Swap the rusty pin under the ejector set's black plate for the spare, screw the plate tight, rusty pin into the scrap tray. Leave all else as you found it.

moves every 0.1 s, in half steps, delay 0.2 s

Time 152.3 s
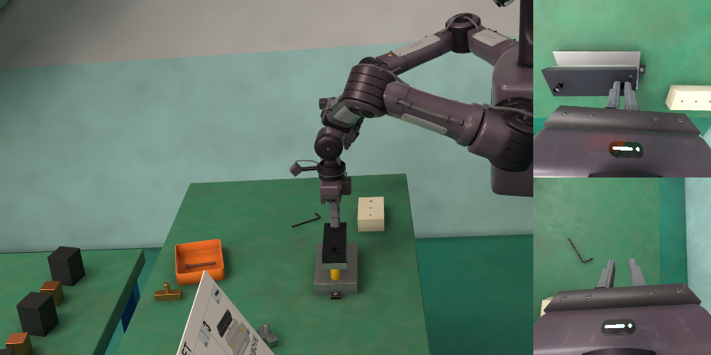C524 R517729789446581523500472596026e620652802 L519740705500600500529500596007e539634642

L499500502502608501500e499506502
L499500502502608501500e501502503
L499500502502608501500e499504502
L499500502502608501500e498506503
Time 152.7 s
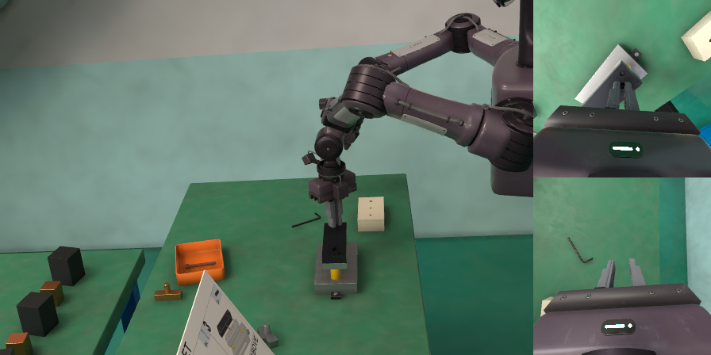C524 R517729788446581523500472596026e620652802 L519740705500600500590500543007e538634642

L499500502503608499500e499504502
L501500503501608498500e500504504
L502500501500608500500e500504504
L502500501502608501500e501500506
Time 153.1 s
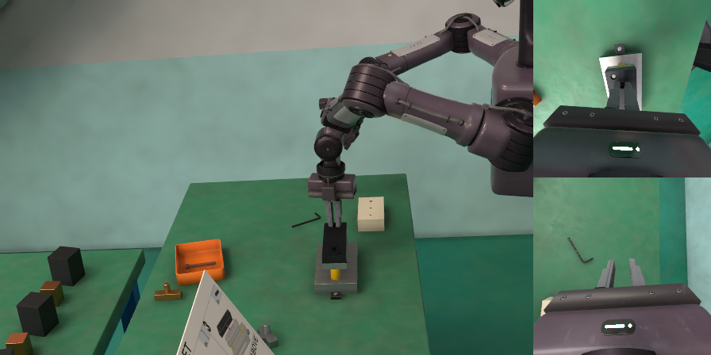C524 R517729789446581523500472596026e620652802 L519740705501600500592499462007e539633642

L502500501502600501510
L502500501500562500507
hold
L502500501503502499500
